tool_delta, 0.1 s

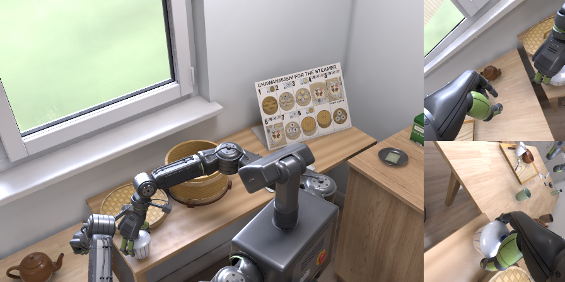R -307 1205 1059, 3 97 23, -58 20 -79, 78, tips 15 1 124, 24 93 125, 6 96 125, -10 40 66, -22 39 60. L -397 1072 902, 0 100 0, 76 0 -65, 7, tips 15 -31 124, 15 -62 126, 7 -44 74, -10 -40 66, -21 -39 59. Base. Camera 1263, -3 60 80, 100 5 0

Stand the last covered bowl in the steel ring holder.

R500500500500500500482t500502500i500497500m500494500r500500500l501501499 L500500500500500500499t500500500i499500499m500500500r500500499l499500500 B500500500
